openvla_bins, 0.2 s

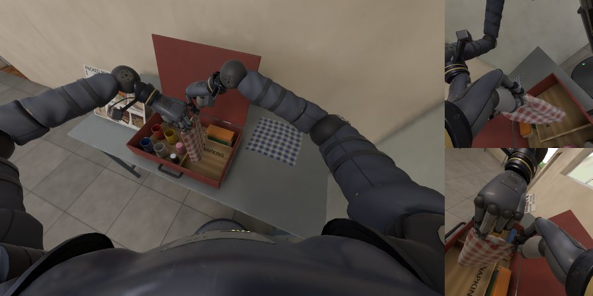R -105 -149 575, -18 45 88, -89 -45 5, 0, tips 15 40 125, 24 50 126, 6 49 126, -10 43 56, -22 42 51. L -138 -70 547, 24 45 86, -91 -21 36, 0, tips 14 -36 125, 25 -48 125, 6 -49 125, -10 -43 56, -22 -42 51. Base. Head -3 58. Camera 731, 0 -53 -85

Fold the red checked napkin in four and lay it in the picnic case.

123 130 136 127 134 130 0 128 128 128 128 128 128 128 128 128 128 128 128 128 128 128 121 129 135 128 128 134 0 128 128 128 128 128 128 128 128 128 128 128 128 128 128 128 128 128 128 128 128
